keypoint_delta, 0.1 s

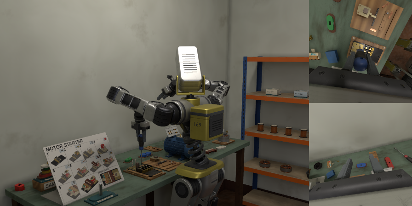R 47 293 2268, -59 62 51, 66 0 75, 50. L -83 522 2011, 6 99 8, 81 0 -59, 32. Base. Camera 717, 0 14 99, 100 0 0

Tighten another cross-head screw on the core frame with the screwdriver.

R500500500 L505500498490500531489500480 B500500500
